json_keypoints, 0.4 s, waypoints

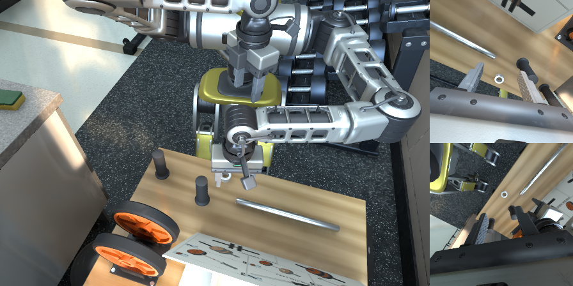R 256 13 328, 0 0 -100, 77 64 0, 53. L 392 5 146, -1 0 -100, 9 -100 0, 66. Base. Camera 773 -6 763, -63 -6 -78, -11 99 1
{"right": {"points": [255.5, 12.7, 447.9, 227.7, -10.0, 327.7, 283.6, 36.4, 328.0]}, "left": {"points": [393.2, 4.9, 266.1, 396.5, -37.5, 146.1, 388.5, 47.7, 146.2]}, "base": [0.0, 0.0, 0.000]}

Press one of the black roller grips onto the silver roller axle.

{"right": {"points": [255.9, 12.7, 447.9, 228.2, -9.8, 327.8, 283.9, 36.6, 328.1]}, "left": {"points": [374.1, -79.9, 249.0, 387.9, -120.4, 129.0, 359.9, -39.5, 129.0]}}
